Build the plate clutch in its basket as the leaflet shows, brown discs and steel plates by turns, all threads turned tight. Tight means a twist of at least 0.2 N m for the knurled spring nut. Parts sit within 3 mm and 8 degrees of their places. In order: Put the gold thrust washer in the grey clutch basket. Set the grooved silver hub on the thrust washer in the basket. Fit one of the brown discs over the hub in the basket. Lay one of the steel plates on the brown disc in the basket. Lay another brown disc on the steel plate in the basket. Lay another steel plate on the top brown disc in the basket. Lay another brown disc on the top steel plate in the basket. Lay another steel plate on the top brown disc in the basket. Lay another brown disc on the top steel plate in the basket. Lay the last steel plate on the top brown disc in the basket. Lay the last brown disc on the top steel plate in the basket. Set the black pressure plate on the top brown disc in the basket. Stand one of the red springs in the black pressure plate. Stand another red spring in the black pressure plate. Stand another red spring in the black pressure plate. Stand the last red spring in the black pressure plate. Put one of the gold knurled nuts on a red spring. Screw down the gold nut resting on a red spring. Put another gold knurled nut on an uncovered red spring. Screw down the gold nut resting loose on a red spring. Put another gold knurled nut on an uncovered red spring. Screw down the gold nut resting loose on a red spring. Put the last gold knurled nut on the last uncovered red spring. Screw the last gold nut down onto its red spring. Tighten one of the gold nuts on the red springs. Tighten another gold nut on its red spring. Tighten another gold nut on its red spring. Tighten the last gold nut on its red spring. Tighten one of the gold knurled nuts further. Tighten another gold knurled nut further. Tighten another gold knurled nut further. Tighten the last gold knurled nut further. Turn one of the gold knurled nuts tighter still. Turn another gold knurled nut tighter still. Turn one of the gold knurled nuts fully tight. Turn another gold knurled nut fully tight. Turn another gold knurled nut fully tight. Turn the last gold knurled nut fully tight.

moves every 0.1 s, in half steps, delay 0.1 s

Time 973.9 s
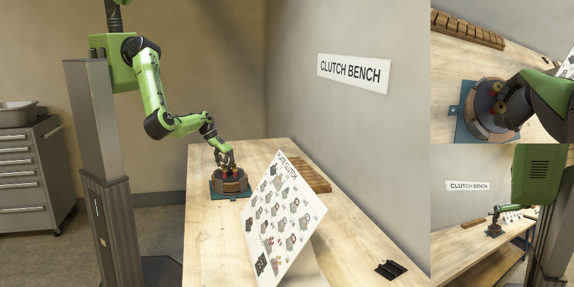C519 R503636571493600504589508454027t515526624i524567625m506568625r490540566e447572517

Rt500509501i500495500m500495500
R498500500t500498500i500501500
Rt502512496i499493498m500494497r500500499
Rt503525490i498486495m500487494r500500497
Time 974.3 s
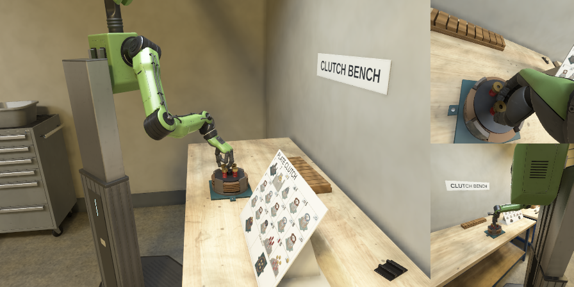C519 R503636571493600504589508454021t514528625i524565626m506563626r490540566e447572517

Rt504535485i497481493m499483492
R500500500500508500500r500500497
R500500500500516500500t504528489i497485495m499487494r500500497
R500500500500522502500t504526490m500489495
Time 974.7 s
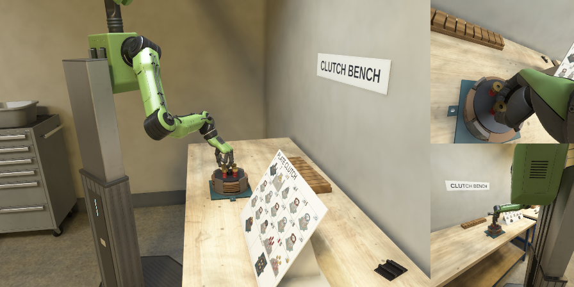C519 R503636571493600505587509451017t514530624i524563625m505561625r490540562e447572517

R500500500500524502500t505528489m500488495r500500497
R500500500500524502500t505529488i498484495
R500500500500524500500t506530488r500501497
R500500500500524500500t507533485i497482493m500487493
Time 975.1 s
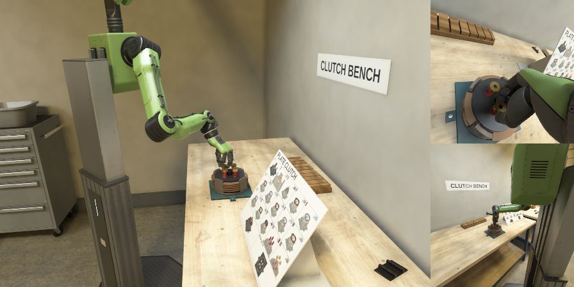C519 R503636571493600506578509437016t512531624i525563625m505560624r490540559e447575521

R500500502498524500500t508534484i496482493m500486493r500501498
R500500502499524502500t509534484r500501499
R498500500498522500500t511534484r500501499
R498500500500520500500
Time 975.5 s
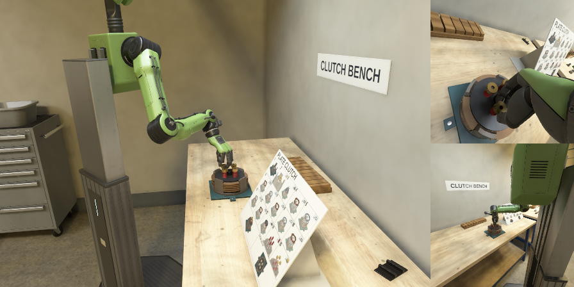C519 R503636571494600506566509425015t509531623i525561625m506560625r490542556e448578525

R498500499500518500500t514535484r500501499
R496500499500514500500
Rt517535484
hold
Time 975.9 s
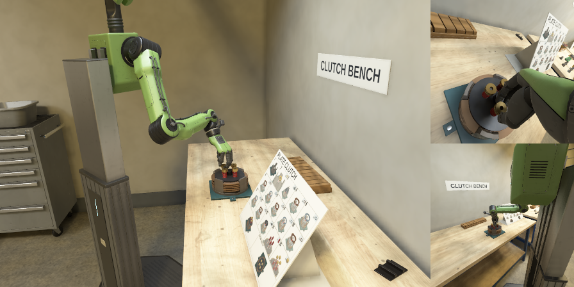C519 R503636571494600506560508420015t507531623i525560625m506561625r490543555e448580527

hold
R498500499500500500500t519536483m499484492
hold
hold
hold
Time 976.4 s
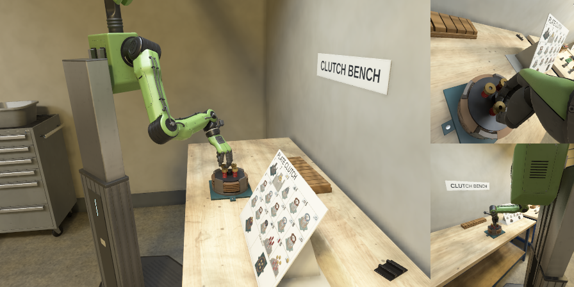C519 R503636571494600506561508421015t511530624i525561625m508560624r490543555e448579527

R502500501
Rt516537482i496483493m497486493
Rt509520494i498491497m498493497
Rt500501500i501500500m501500500
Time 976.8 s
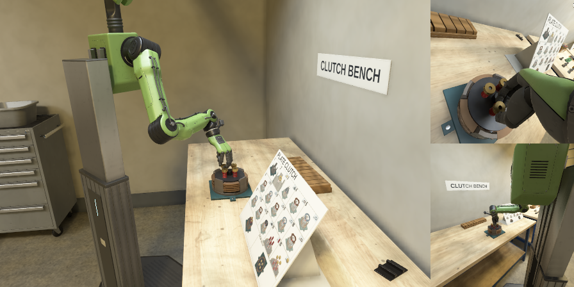C519 R503636571494600506561508421016t511530624i524561625m507560625r490543555e448579527

Rt500499500i500502500m501501500
Rt501498500i500503500m501503500
Rt501498500i500504500m500505500
Rt502497500i500505500m500508500r500499503
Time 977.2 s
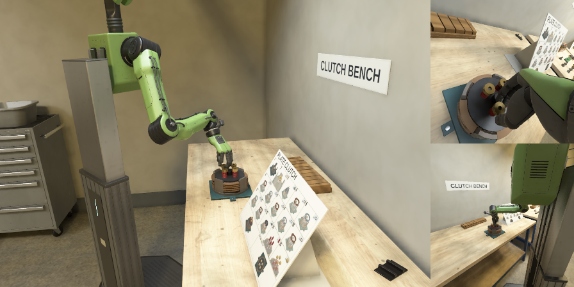C519 R503636571494600506560508420021t510526624i525563625m508560625r490543555e448579527

Rt504498499i499503500m499509500r500498506
Rt503500500m499509501r500498507
Rt502501500m498506501r500499506
Rm498504501r500499504
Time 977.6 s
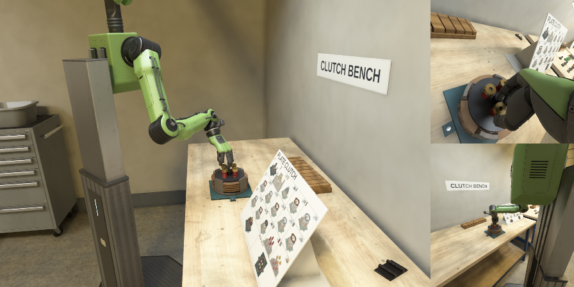C519 R503636571494600506560508420028t514524624i524567625m507568624r490541562e448580527

R496494501500502500500t501501500m498503501r500500503
R494484500500502498500r500500502
R493476498498502499500m499501501
R493476498498502499500m499500501
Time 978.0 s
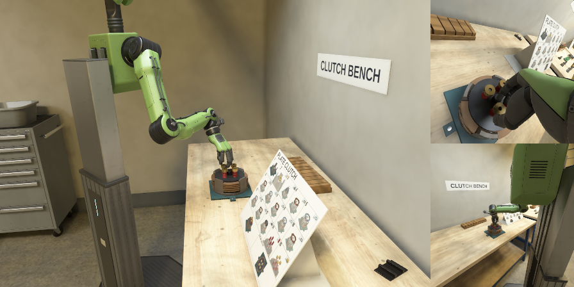C519 R503634571495600506559508420029t515525624i524567625m506571625r490540566e449579527

R498482499m500499500
Rm501497499
R500498502
hold
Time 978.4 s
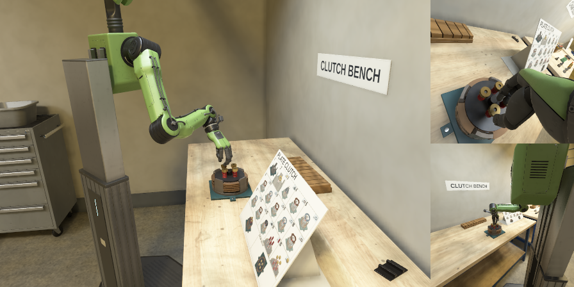C519 R502631571496600505559506419028t515526624i524567625m506569625r490540566e449579526

Rm500499500
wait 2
R506500500500492500500
R515498502500482498500
R525498502500472498500
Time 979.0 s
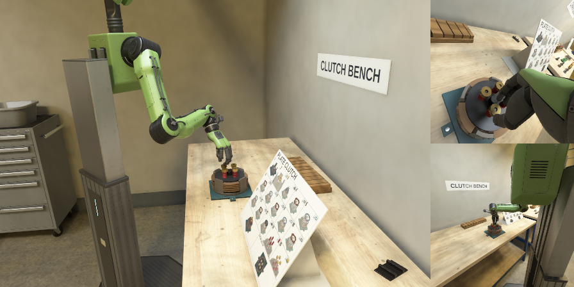C519 R503631571496600505560506420027t515526624i524567625m506568625r490540566e450579526

R530498503499468496500
R530498503499464496500
R528500503497464497500
R526500504497464497500
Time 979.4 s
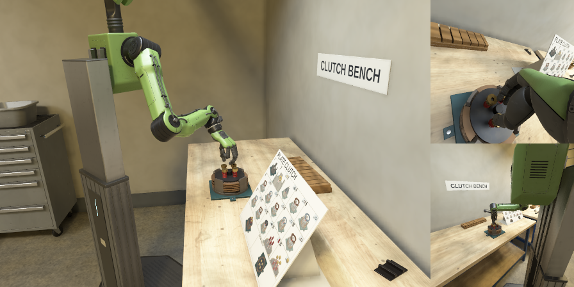C519 R509630572497600503576504436027t515526624i524567625m506568625r490540566e452575523

R522500505499466496500
R516500504499474496500
R511500501500482498500
R507500502
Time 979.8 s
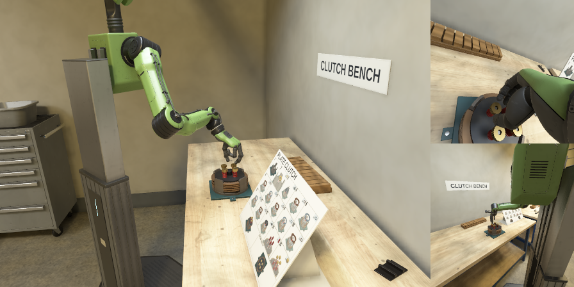C519 R513631572499600501589501455027t515526624i524567625m506568625r490540566e454571519

R502500501500496500500
hold
hold
R500510498
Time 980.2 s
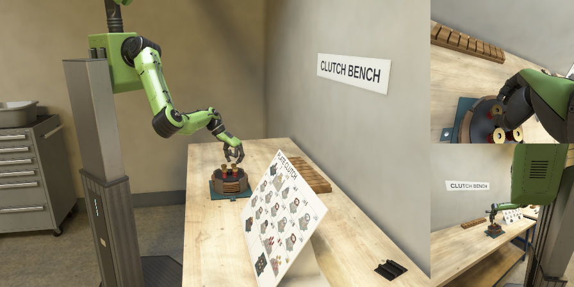C519 R514631573499600500591501459027t515526624i524567625m506568625r490540566e455570518

R499522496502502501500
R499526496503502503500
R500522498
R500512500
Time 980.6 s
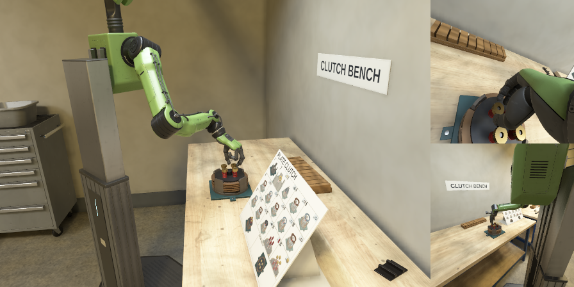C519 R514634572498600501591502459027t515526624i524567625m506568625r490540566e453571519

hold
hold
Rt500504500i500497500m500496500
Rt500510500i500491500m500495500
Rt500507500i500496500m500495500
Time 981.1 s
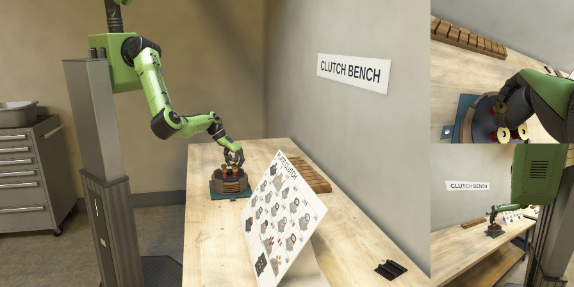C519 R514636572497600502591503459025t515526624i524566625m506567625r490540566e453572519

Rt500499500i499501500m500495500
Rt501508498i498495499m500497499
Rt502522493i498487497m500491496r500500497
Rt503528490i498485495m499489494
Rr500500497
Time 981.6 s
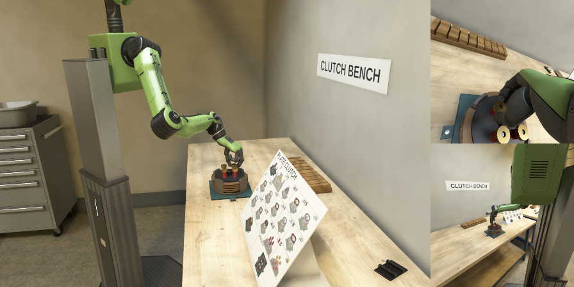C519 R514636572498600502591503459018t515530625i524563626m506562625r490540565e453572519

Rt503527490i497485495m500489495r500500497
R500500500500508500500
R500500500500516502500r500500497
R500500500500520502500
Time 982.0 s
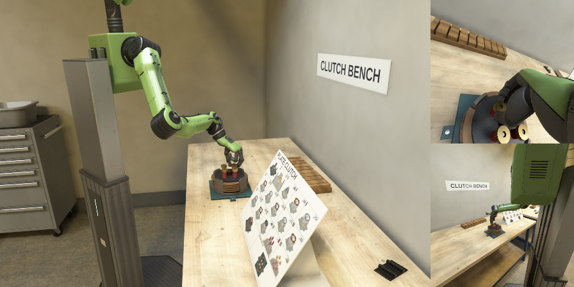C519 R514636572497600502590503457017t515530625i524563626m506562625r490541561e453572520

R500500500500522502500i498486495r500501497
R500500500500524502500t505529489i498485495m499488495
R500500500500524502500t506532486i497484494m499486494r500501498
R500500500500524502500t507535484i496482493m499484493r500501498
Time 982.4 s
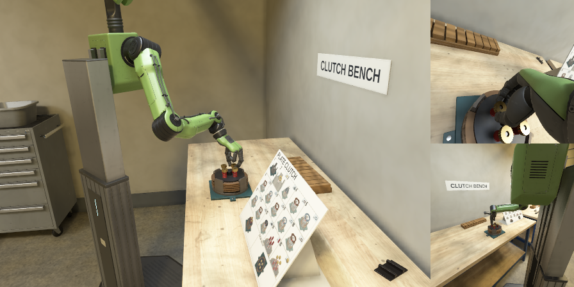C519 R514636572497600503582504443017t513530624i525562626m507562625r490541558e453575524

R500500498500524502500t508537483m499483492
R500500498500524502500i497481493r500501499
R500500500500524502500
R500500500500520500500
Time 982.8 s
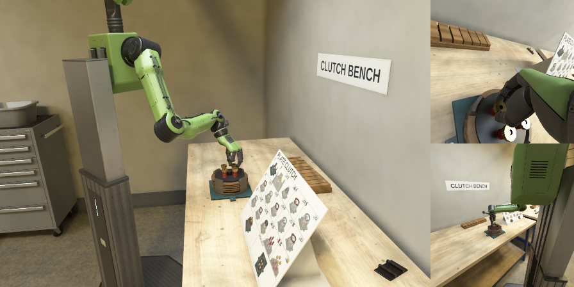C519 R514636572497600504571505430017t513531624i524562626m507562625r490543556e454578528

R500500500500516500500
Rt510536483i495484493
R498500500500504500500
Rt511535485i496484494m498484493
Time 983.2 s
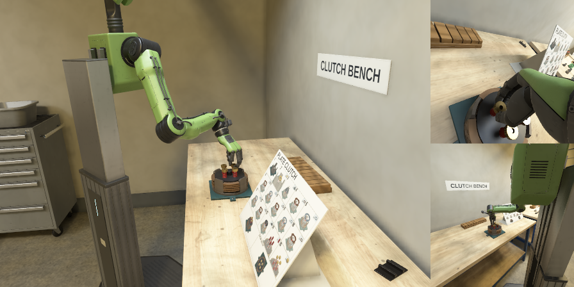C519 R514636572497600504563505423016t511531624i525561625m508562625r490543556e454580531

Rt510536483i497482493
Rt507529489i498486495m498487495
Rt502510497i499495498m499496498
Rt499499500i499501500m500501500
Rt500498500i499502500m501502500
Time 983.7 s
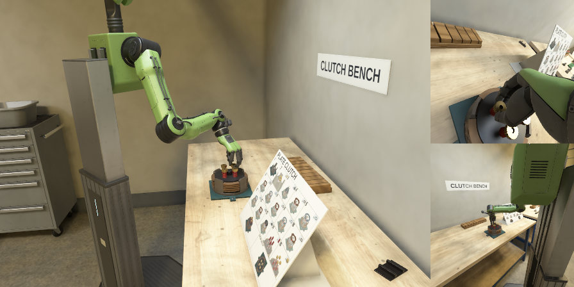C519 R514636572497600504563505422017t513530625i525562625m507563625r490543556e454580531

Rt500497500i499503500m501503500
Rt500497500i499504500m500505500
Rt502497500i499504500m499506500r500498504
Rt502499500m499506501r500497506
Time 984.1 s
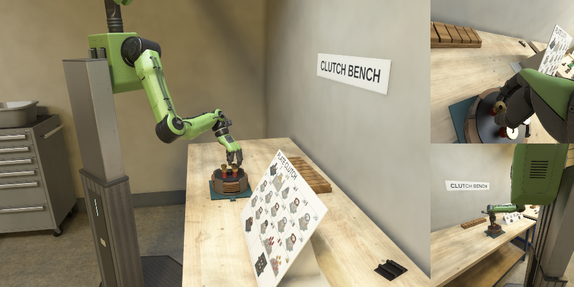C519 R514636572497600504563505422024t512526625i524566626m508565625r490543556e454580531

R500500500t502500500i500501500m499505501r500498508
R500490500i500499500m499504501
R500478498498500499500m499503500r500500504
R498474499498500499500m499502500
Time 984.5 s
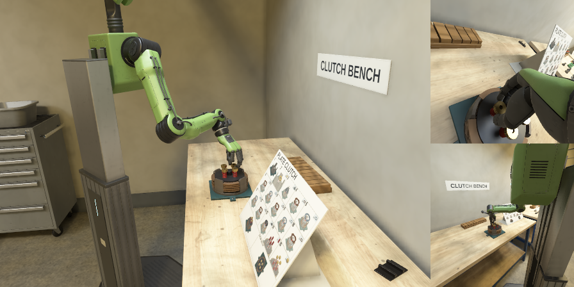C519 R514635572497600504563505422029t514525625i523568626m507570625r490540564e455580531

R498478500498500499500m500497500
R500486500m500496500
hold
hold
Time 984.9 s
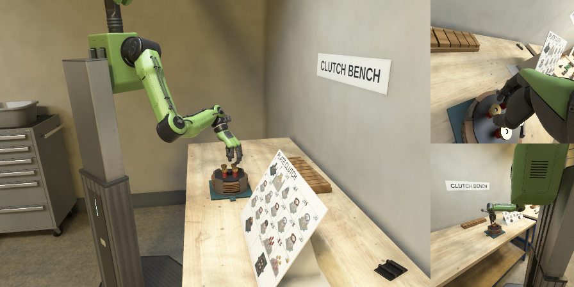C519 R514631572498600502563503422028t514525625i523567626m506569626r490540566e456579530

hold
R500500500500492500500
R499500502500484500500
R499500502500476500500
